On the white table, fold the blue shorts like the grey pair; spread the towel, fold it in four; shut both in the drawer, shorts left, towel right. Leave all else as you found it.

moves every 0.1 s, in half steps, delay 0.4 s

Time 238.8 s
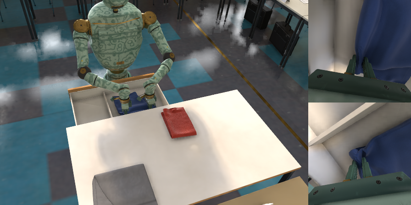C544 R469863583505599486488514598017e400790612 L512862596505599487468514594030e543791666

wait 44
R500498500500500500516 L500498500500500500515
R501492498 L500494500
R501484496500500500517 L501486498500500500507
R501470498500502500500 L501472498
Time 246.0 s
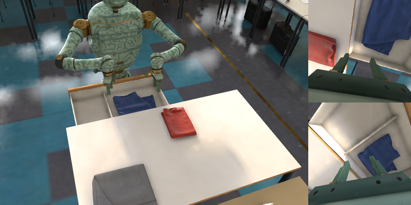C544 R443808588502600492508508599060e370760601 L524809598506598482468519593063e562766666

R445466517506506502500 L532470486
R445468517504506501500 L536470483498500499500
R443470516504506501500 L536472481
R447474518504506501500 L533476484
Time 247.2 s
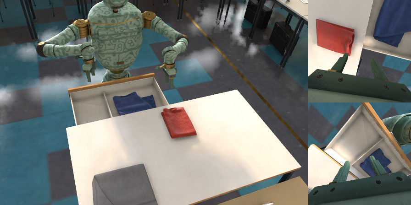C544 R414790597500600499519501598060e344746611 L542792590507598481468521593066e564756666

hold
L503502492
L506508483
L511514470
L514520460502500501500
L514526454502502501500
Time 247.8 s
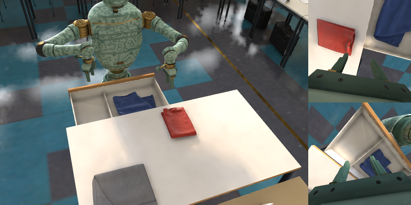C544 R413790598500600499519501598060e343746612 L543792589507598480468521592066e564756666

L515532452
L516534455500502500500
L515536457
L513538462502500501500
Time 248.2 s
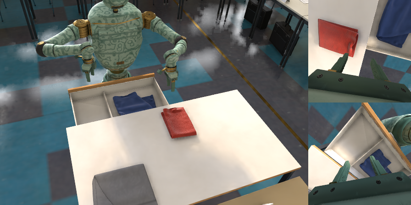C544 R413790598500600499519501598060e343746612 L545795583506598481468520593066e561758662

L511540468
L509540474500502500500
L507542479500502500500
L505542487
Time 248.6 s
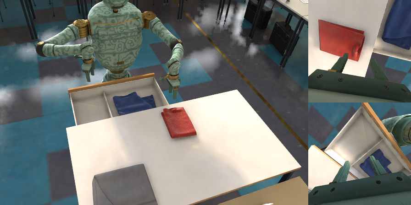C544 R413790598500600499519501598060e343746612 L548803574505598483469518593066e552759654

L503544492500500500500
L501546496
L503548499
L500546500
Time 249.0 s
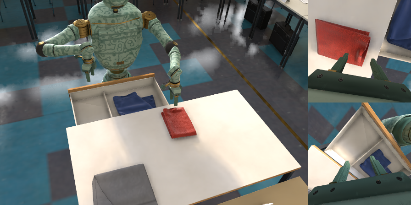C544 R413790598500600499519501598060e343746612 L550812568504599485470516594066e544760649

L500542500
L500532500
L500522500
L500510500
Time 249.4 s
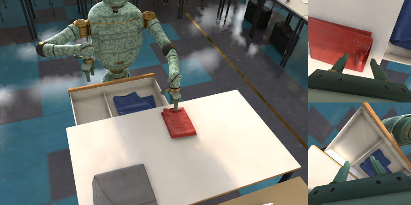C544 R413790598500600499519501598060e343746612 L550822567504599485470515594066e540763647

hold
L499500502
hold
hold
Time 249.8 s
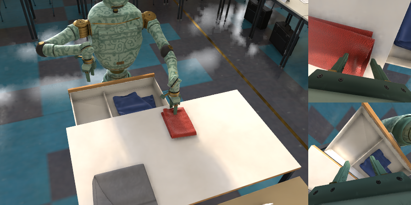C544 R413790598500600499519501598060e343746612 L550829567504599485470515594066e537765646

hold
L500502500
L500504500
L500506500
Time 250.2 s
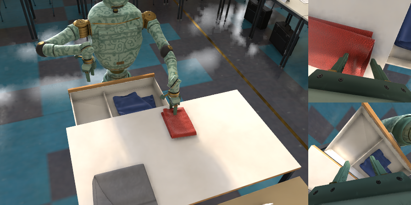C544 R413790598500600499519501598060e343746612 L550830567504599485470515594066e537766646

L499506502
L499508502
L500508500
L500508500
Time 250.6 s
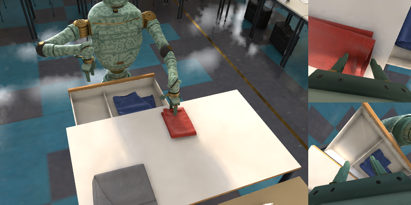C544 R413790598500600499519501598060e343746612 L550830567504599485470515594066e536766646

L499506502
L499508502
hold
hold
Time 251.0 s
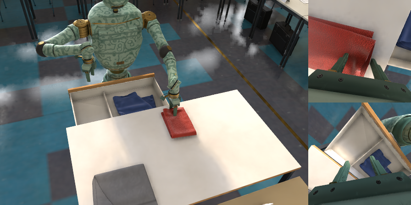C544 R413790598500600499519501598060e343746612 L550832567504599485470515594066e535766646

L499506502
hold
hold
hold
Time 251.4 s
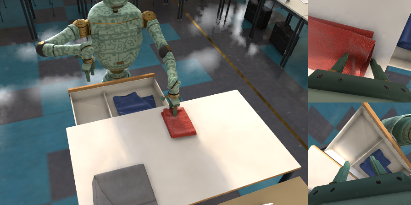C544 R413790598500600499519501598060e343746612 L550833567504599485470516594066e534766645

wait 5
L499508502
L500506500500500500495
L501506498
L503508499498500499495
L501506498496502499500
L503506499496502499493
L503508497
L503506499498500499496
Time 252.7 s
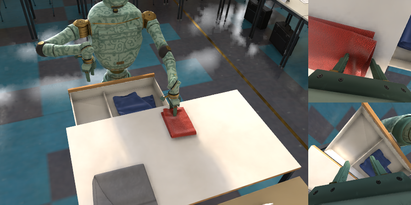C544 R413790598500600499519501598060e343746612 L550833567505599485470516594061e534766645

L501506496
L503508499498500499495
L501508496496500499500
L503506499496500499495
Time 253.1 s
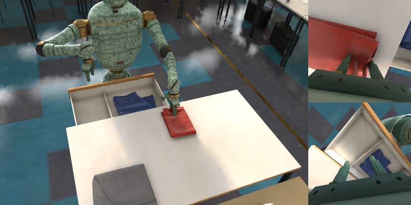C544 R413790598500600499519501598060e343746612 L550833566505598482471519594050e535767646

L503508497
L503508499498500499494
L501508498
L501508498498500499495
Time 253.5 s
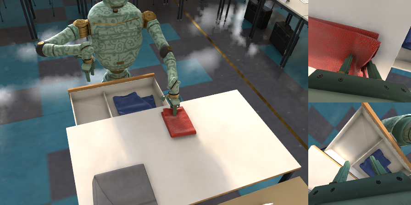C544 R413790598500600499519501598060e343746612 L551833565506598479471522593041e536767647

L503508499498500499500
L503508499498500499494
L503508499498500499500
L503508499498500499492
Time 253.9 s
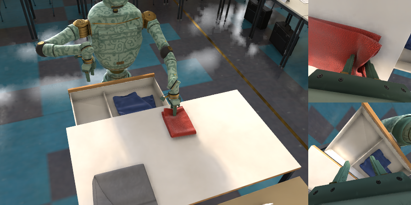C544 R413790598500600499519501598060e343746612 L551833564507597477471524593031e537768647

L503508499496500499500
L501510496497500497492
L501508496
L501510496498500499491
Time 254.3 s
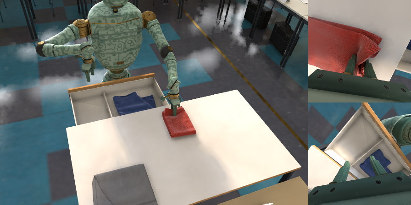C544 R413790598500600499519501598060e343746612 L551833563508596474471527592024e537768648

L503508497
L503510497498498499500
L503510497496498499500
L501508496496500499492
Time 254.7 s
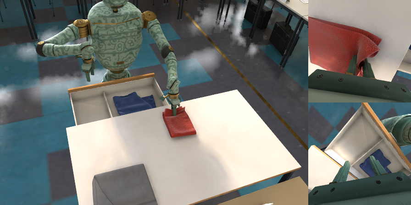C544 R413790598500600499519501598060e343746612 L552832562509595472472530591017e538769648

L503508497
L503510497498500499500
L501510498
L502508501
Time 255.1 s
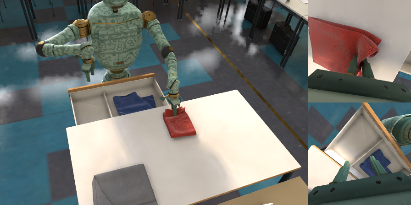C544 R413790598500600499519501598060e343746612 L552832561510595469472532590015e539769649

hold
hold
hold
hold
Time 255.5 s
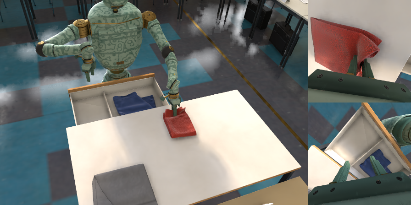C544 R413790598500600499519501598060e343746612 L552832560510594468472534590015e540770649

L499508502
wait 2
L502502501
L502496501
L502488501
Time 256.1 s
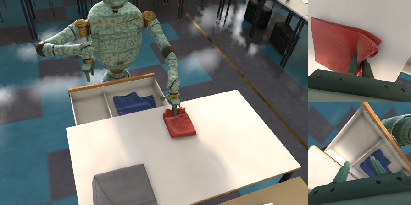C544 R413790598500600499519501598060e343746612 L552832560510594467472534590014e540770649

L501480503
L500470500
L501464498
L501462496499500497500
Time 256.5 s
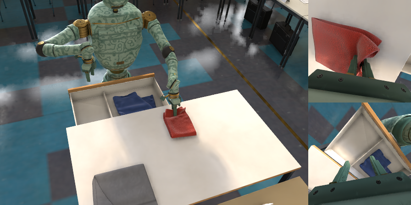C544 R413790598500600499519501598060e343746612 L553831560510594468472534590014e540769649

L503464497
L501464496496500499500
L502464494
L502466494
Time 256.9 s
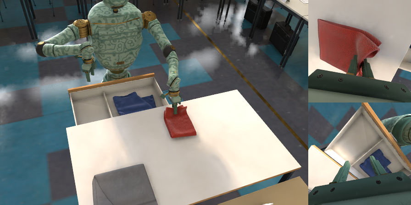C544 R413790598500600499519501598060e343746612 L553826560510594468472534590014e542768650

L502470494498500499500
L501478496
L501484496498500499500
hold
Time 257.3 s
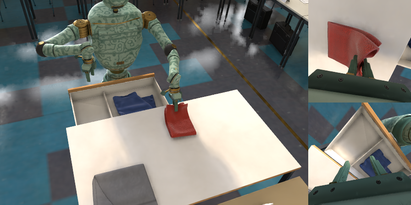C544 R413790598500600499519501598060e343746612 L553818559512593466472536589014e544765650

hold
hold
hold
L499498502
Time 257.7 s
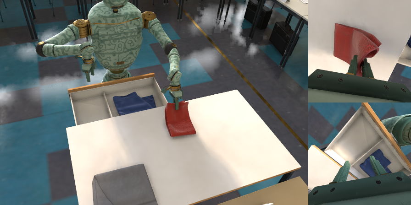C544 R413790598500600499519501598060e343746612 L554813558512593465472537589014e544763649

hold
L499494502498500499500
L500486500
L500474500
L499460502498500499500
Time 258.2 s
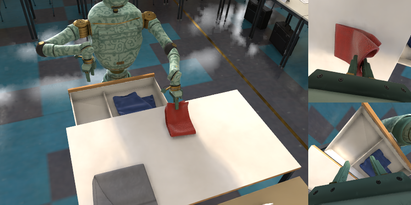C544 R413790598500600499519501598060e343746612 L554813558512593465473537589014e544763649

L501450504496500499500
L501442504
L499440504496502499500
L496442505
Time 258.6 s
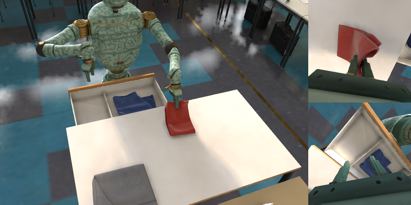C544 R413790598500600499519501598060e343746612 L554810557512593465473537589014e544762649

L495444509499500497500
L493446513
L490450518504500501500
L483448526505500504500e513472505
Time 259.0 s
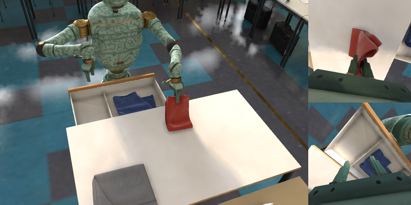C544 R413790598500600499519501598060e343746612 L554798558513592462474540588014e548759651

L472448532508498503500
L466452541508498503500
L462460542508498503500
L462470542508500503500
